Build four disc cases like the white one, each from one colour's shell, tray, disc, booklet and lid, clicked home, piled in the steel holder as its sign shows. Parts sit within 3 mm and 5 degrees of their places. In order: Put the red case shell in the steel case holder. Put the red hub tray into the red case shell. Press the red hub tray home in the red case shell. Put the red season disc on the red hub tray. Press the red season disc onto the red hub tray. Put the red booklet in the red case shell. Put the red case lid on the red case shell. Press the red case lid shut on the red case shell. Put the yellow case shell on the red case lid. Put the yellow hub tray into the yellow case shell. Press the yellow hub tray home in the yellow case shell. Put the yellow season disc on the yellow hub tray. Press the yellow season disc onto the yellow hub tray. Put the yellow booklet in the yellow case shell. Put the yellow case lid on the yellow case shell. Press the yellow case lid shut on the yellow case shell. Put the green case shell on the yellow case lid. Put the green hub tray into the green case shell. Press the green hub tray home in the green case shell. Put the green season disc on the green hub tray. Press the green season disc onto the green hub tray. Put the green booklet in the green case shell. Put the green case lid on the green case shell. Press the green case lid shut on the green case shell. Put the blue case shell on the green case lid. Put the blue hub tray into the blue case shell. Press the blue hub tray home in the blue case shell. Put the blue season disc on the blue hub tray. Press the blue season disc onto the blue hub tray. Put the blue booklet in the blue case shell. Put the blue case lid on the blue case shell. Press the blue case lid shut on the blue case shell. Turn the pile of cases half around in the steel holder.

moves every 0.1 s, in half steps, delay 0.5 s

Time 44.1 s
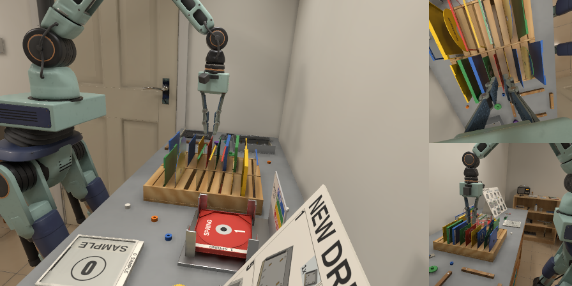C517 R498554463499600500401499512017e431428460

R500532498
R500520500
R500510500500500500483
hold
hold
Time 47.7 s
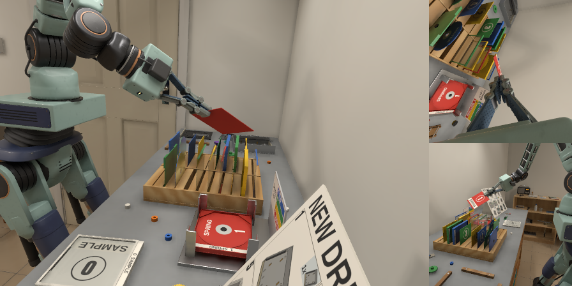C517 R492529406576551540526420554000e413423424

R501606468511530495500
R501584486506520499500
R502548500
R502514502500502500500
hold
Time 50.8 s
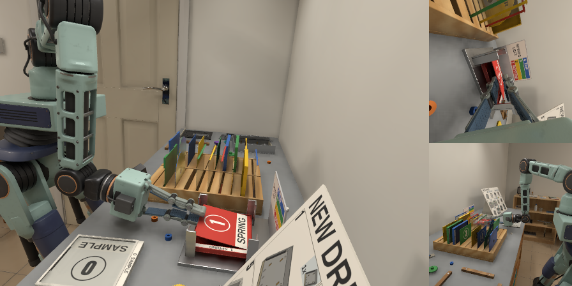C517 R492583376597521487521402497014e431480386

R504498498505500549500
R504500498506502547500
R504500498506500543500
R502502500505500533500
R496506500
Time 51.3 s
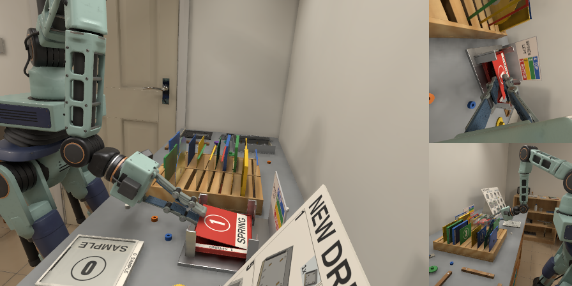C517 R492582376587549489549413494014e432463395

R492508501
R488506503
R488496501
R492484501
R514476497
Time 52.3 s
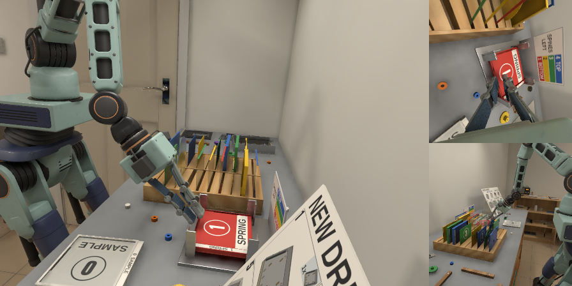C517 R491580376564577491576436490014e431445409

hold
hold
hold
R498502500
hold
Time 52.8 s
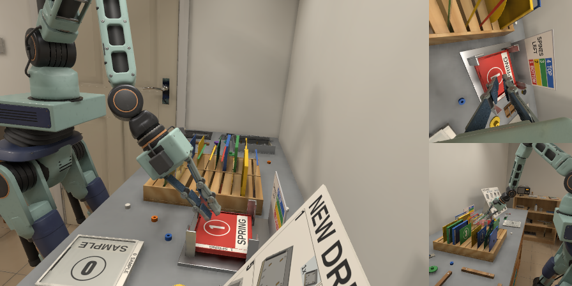C517 R499577374564577492576436490014e432444410

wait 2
R499484506498484502503
R501466512494466503500
R501446526490448503500
R502440544485432505500
R501440554481422506500
R501446556481420506500
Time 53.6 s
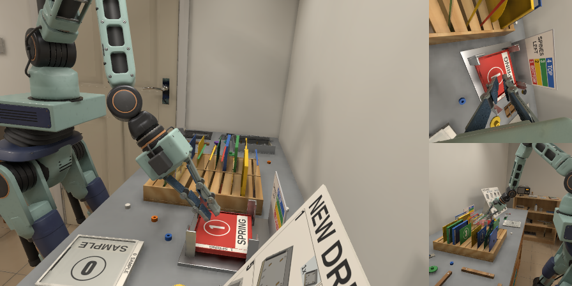C517 R499578374564577491576436490014e432444410

R501452554481418508500
R499458552479418508500
R501464550477420506500
R505470551476420504500
R507476549474420501500
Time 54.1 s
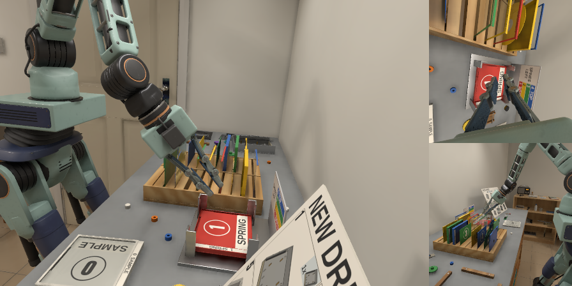C517 R499566382560579512574439530017e426437413

R509480549474422499500
R513484551474422499500
R515488552474420499500
R515494548474422499500
R516498544474424497500
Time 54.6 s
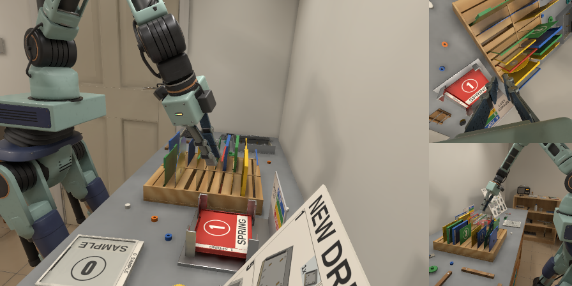C517 R500553398533588534525457587017e429435421

R516500544476422498500
R516500542476422496500
R516504538476422496500e512498541
R515506530476424496500
R510510519480434498500
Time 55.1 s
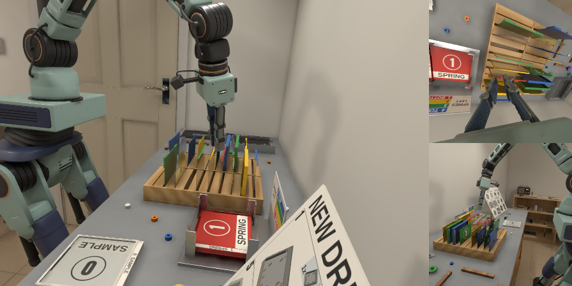C517 R503549411509596527455480587017e433434430

R505510511484450498500
R502506504492472499500
hold
hold
hold
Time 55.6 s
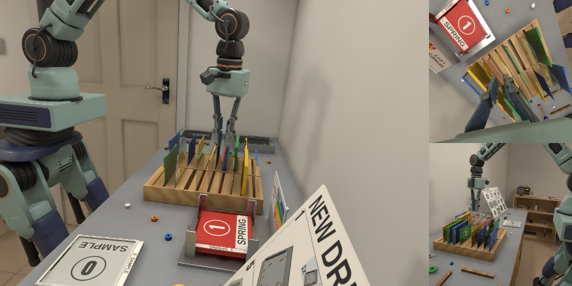C517 R507550421499600507407497536017e437434440

R504514502
R506530503
R504538502
R500530502
R498518500
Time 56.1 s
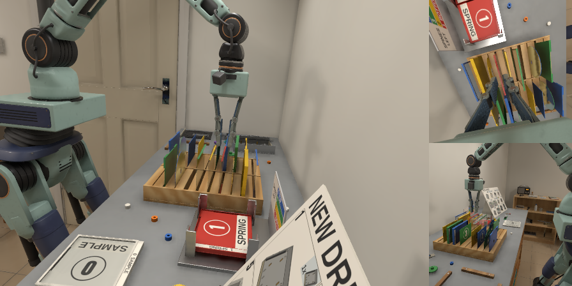C517 R508551422499600500401499512017e437434442

R500508500500500500483
hold
hold
R500500500
hold
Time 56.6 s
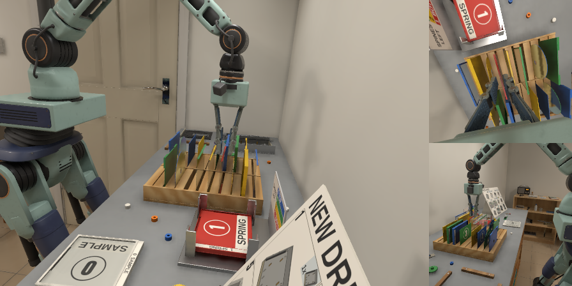C517 R509558423499600500401499513017e440437442

hold
hold
hold
R500468500
R500430500
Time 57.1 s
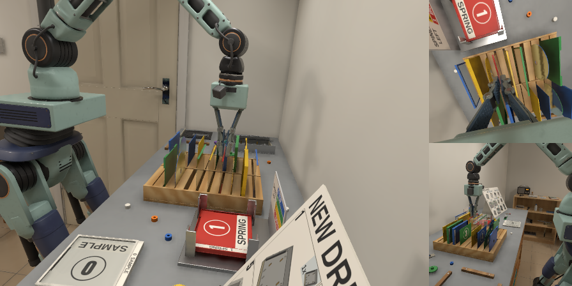C517 R509559423498600500401498513004e441437442

R500396500
R500382500500502500500
R500380498502508500500
R496394498506518501500
R492424495514542499500
R485454492522564498500
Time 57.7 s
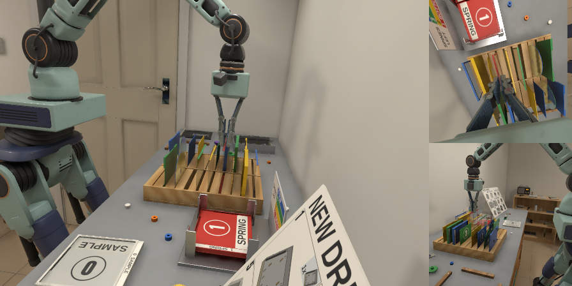C517 R509552423499600500401499513004e438434442

R479472488528574497500
R473476483530574497500
R472480479534576499500
R470486477536574499500e469486485
R472494473536572499500
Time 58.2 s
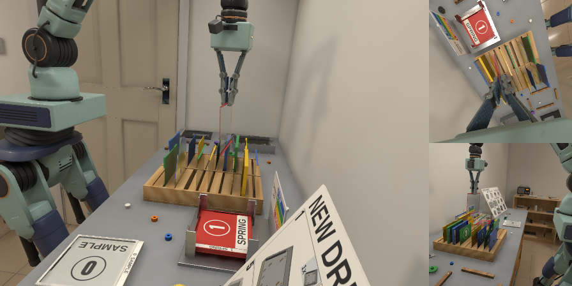C517 R508522422501600507407498536004e428426443

R476498474538570498500
R477504470541570496500
R479508466541568494500
R483512464541568494500
R486516460543568492500
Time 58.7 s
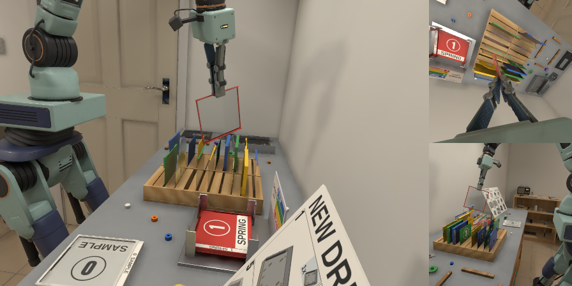C517 R501517417517593531452480585004e419421438

R488518459543566490500
R488524455543568488500
R489530451544568486500
R491536447544566484500
R496544441544564482500
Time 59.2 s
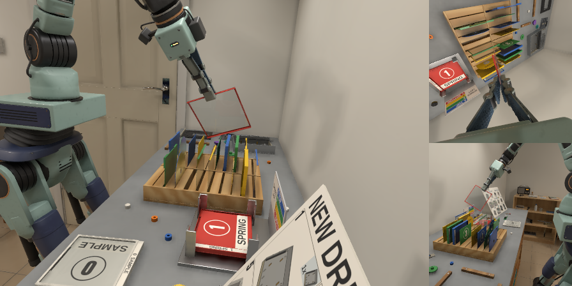C517 R495519408548577543510447584004e410419433

R496556435542564480500
R495578431534560477500e542562424
R491600431524556476500
R491616443512544477500
R492618461504530480500
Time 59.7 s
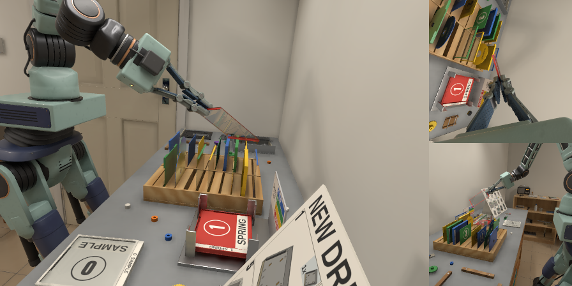C517 R492527395581552528541416536004e408421424

R496602478497518486500
R497582488495512489500
R498544498
R500514500
hold
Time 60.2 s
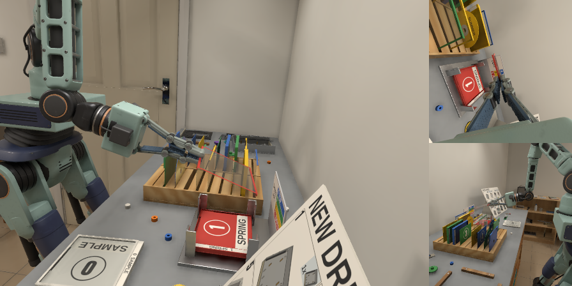C517 R490552378595530495529404497004e419441401

hold
hold
hold
hold
R502498500
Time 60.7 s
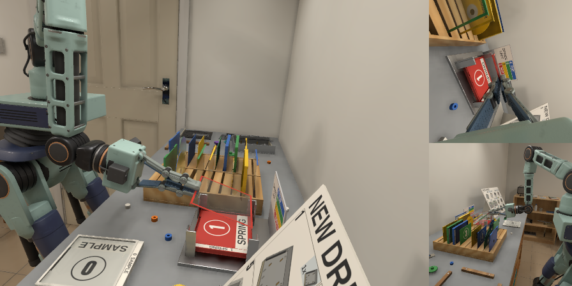C517 R489566376596523487523403497004e425462390

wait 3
R502516500499500490500
R504532500498500482500
R504544498498502484500
R502546500499502492500
R500546500
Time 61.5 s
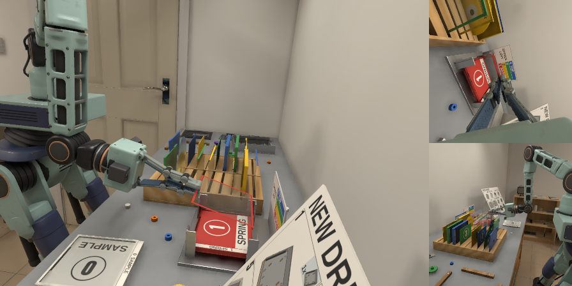C517 R489566376596523488523403498004e425462390

R500544500500500498500
R502532498
R502518500
R502508500
R500506500
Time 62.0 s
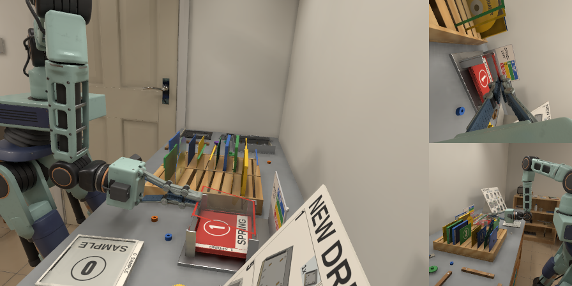C517 R490575376598513487513401499004e427477384

hold
R498502500500500500512
hold
hold
hold
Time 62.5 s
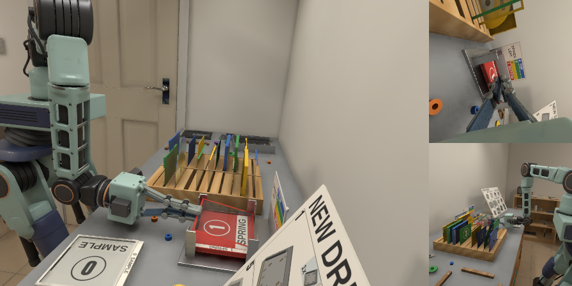C517 R491582376598512487512401499004e428486383

R500500500500500504500
R498496500502500520500
R498492500505500537500
R502492500505500549500
R506494501507500555500
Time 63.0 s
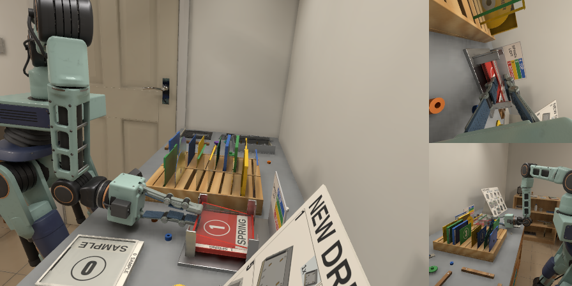C517 R490583376598512487512401499018e428486383

R506496499506502559500
R506496497506502559500
R506500499507500553500
R504502500506498545500
R500506500503500528500
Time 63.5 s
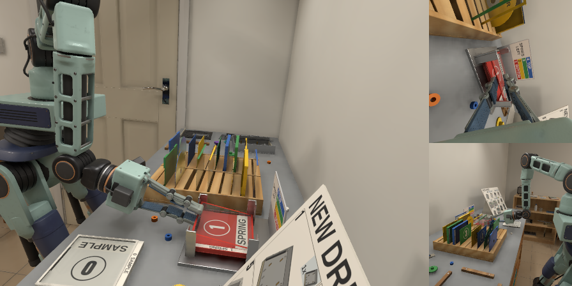C517 R490582376593536488536407496018e430469390

R496508500
R492508501
R490504501
R490492501
R500480500500500500482
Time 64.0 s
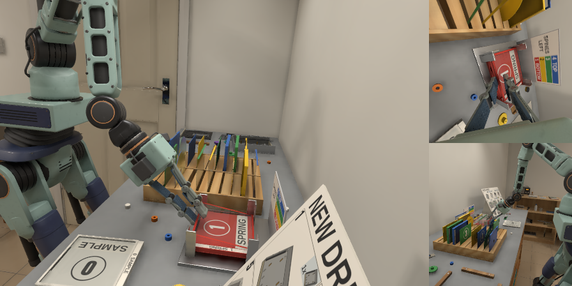C517 R492581376565576492575435491018e430445408

R534478497500500496500e492494499
R565484494499498494500e505508494
R549494495e508510497
R516496498500500498500e504504500
hold
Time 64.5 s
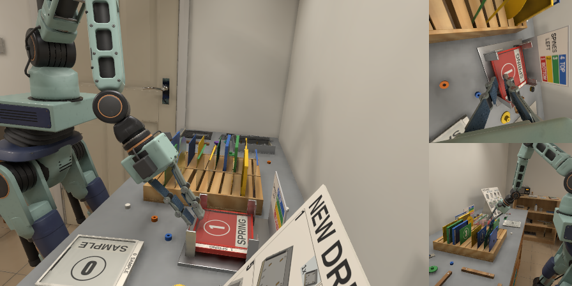C517 R490581376561579492578438490018e430444408

hold
hold
hold
R524518498
R544536498
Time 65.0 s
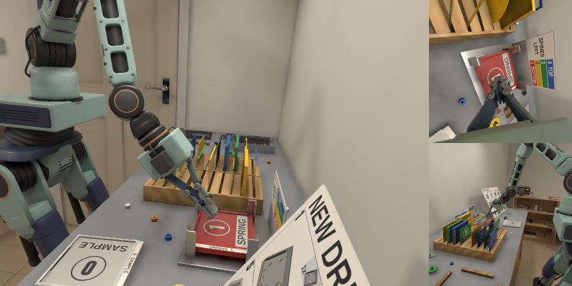C517 R499578375563577492577436491000e430444408

R536542499
R514536499
R502524498
R502526498
R502526498
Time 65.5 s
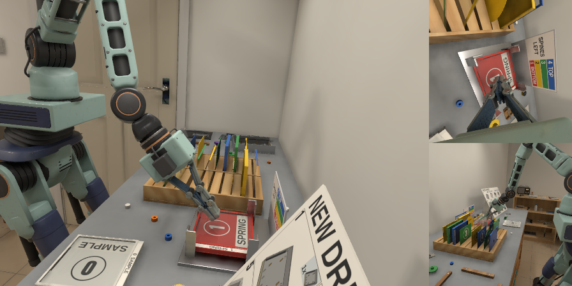C517 R501579375564577492576436491000e431446408

R502524498
R498514498
R496504498
R494504495
R495504493
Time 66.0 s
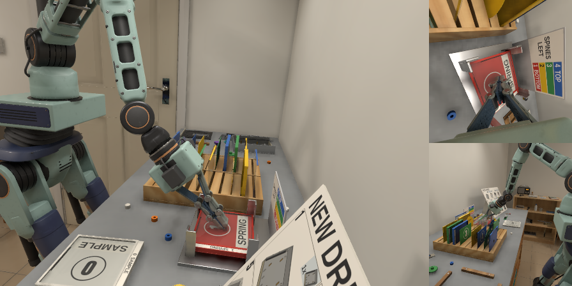C517 R506584375565576492575435491000e436452407

hold
hold
hold
R498492498
R500474502500498502519
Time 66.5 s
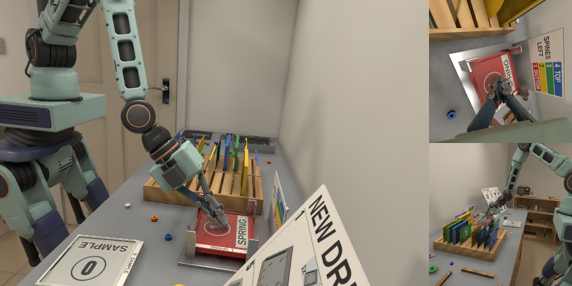C517 R506584375564576492576435491000e435451407

R503454512496480500500
R502440520492460501500e457464490
R507430537486440501500
R507426551482428500500
R508434559482424502500
R509440557480420504500
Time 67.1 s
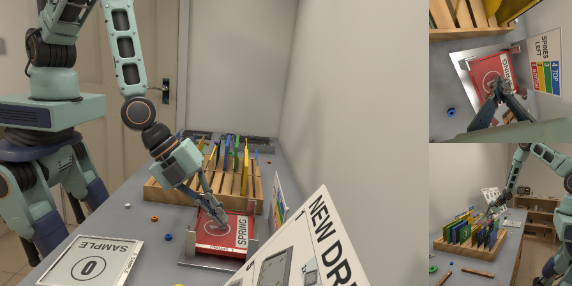C517 R506582374564577492576436492001e434449408

R507450553477422506500
R509456551475420506500
R511464549473420505500
R512474545474424503500
R515480548472424501500
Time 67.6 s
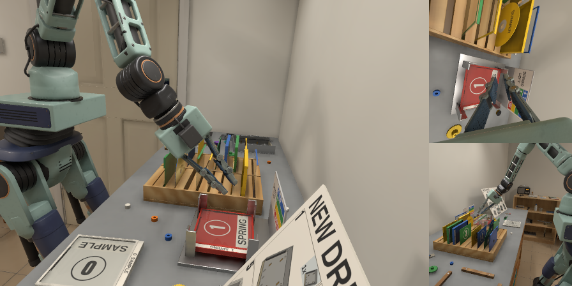C517 R508563385560578517567439541019e427439411

R519486548472424501500
R522490546472424501500
R522494544472426499500
R524498543472426497500
R526500541472424497500e530512543
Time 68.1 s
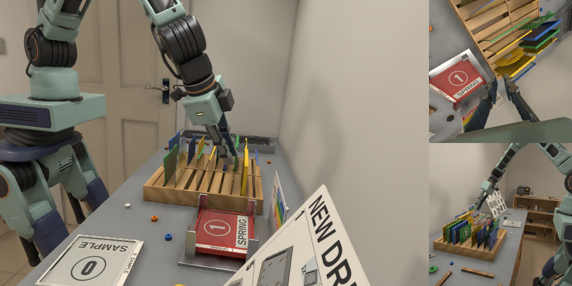C517 R510552399536587534520457588019e431438419

R526502539472424499500
R527504537472424499500
R527506531474424498500
R524510524476428498500
R516510518480438500500
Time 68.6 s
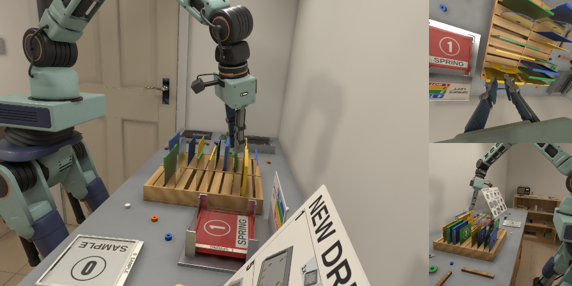C517 R516550411513595527453482586019e439440428

R509508509486452501500
R504506502492474501500
hold
R500500502
hold
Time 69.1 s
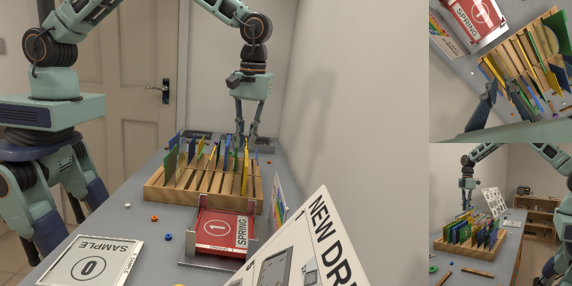C517 R523551420501600507407498536019e446444438

hold
hold
R500514500
R500530498500498500500
R500540498
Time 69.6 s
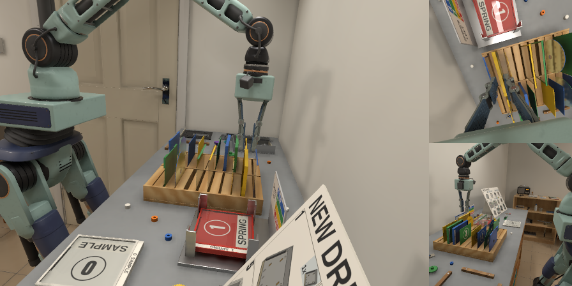C517 R524552421499600500401499513019e447445440

R500536500
R498524500
R500510500500500500481
hold
R502500500
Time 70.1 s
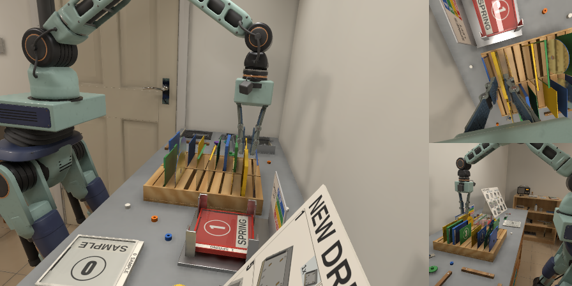C517 R524556421499600500401499512019e448447440

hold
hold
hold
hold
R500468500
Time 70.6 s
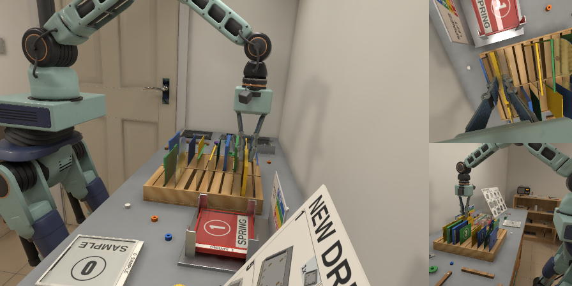C517 R524561421499600500401499512009e450449440

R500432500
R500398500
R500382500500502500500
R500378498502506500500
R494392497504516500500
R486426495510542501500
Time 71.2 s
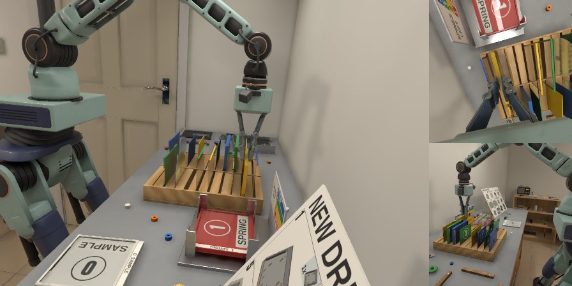C517 R524559421499600500401499512009e449448440

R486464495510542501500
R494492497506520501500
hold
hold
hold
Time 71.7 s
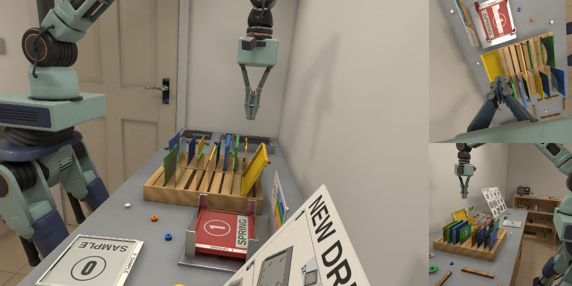C517 R524529421500600501402500518000e441438441

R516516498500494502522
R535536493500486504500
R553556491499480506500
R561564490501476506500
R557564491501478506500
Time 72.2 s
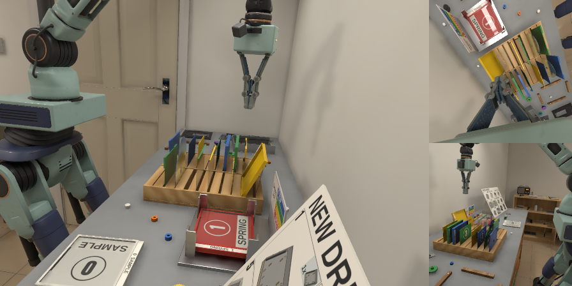C517 R523524420500600506407498536000e439436440

R549560489499480506500
R527554495500486502500
R498552502500494500500
R483540504
R492536503
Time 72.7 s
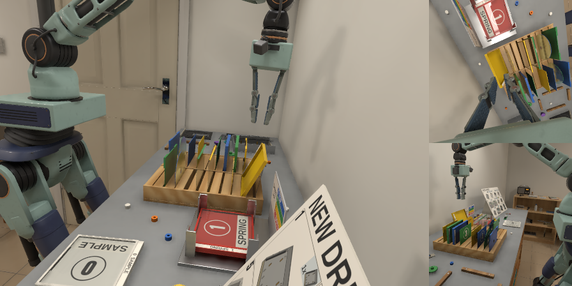C517 R533534419495600506403494523022e452453437

R498534502
R498532502
R494520503
R484506502500502500492
R482496502500502502500
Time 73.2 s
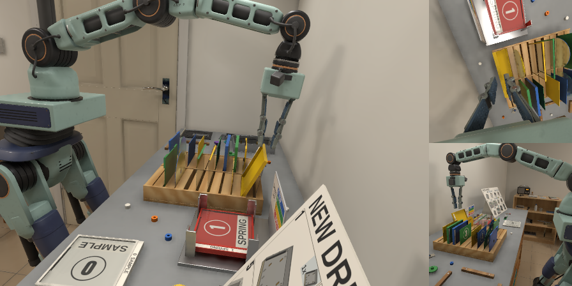C517 R537549418491599505401490513022e459468435

R484496500501500506500
R486500501501500510500
R486500501503500512500
R486498501503498510500
R488500499503498508500
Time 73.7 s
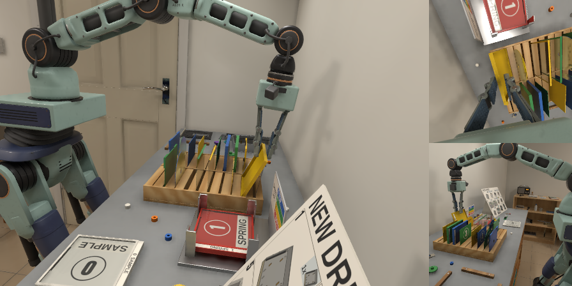C517 R535556418491599505401491513021e458466435

R492500499501500506500
R496502500
hold
hold
R500500500
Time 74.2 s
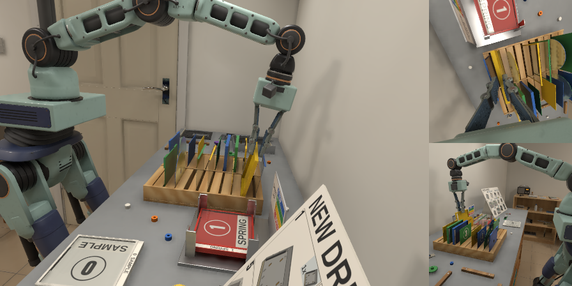C517 R531555419484599507402483513014e459469435

hold
hold
R498500496500500496500
R495500493503500492486
hold
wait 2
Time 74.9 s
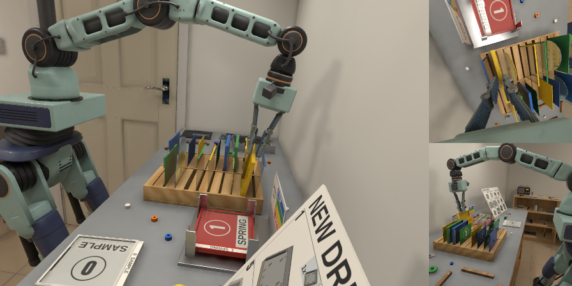C517 R530555419481598507403480512014e459470435

hold
hold
R502468498498502498500
R502436498499502494500
R489418505495500485500
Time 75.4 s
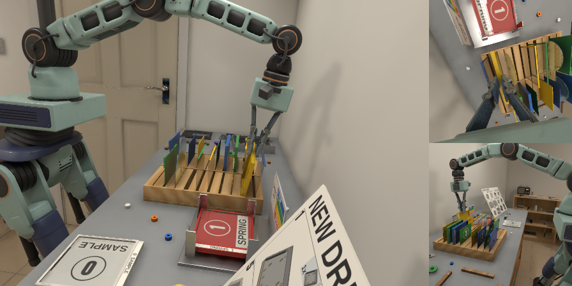C517 R529556418484598509402483512008e457466434

R475420512492500479500
R466414517489502473500
R462408516489508471500
R461410512493520473500
R466434503506544482500
R475464494521564492500
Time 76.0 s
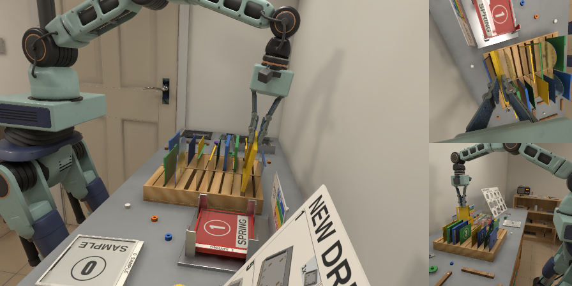C517 R529545418490599507401489513008e453455435

R475482484528574497500
R466484481530576497500
R460486478530574497500e466480497
R460492474534572497500e466482495
R462498472537570495500
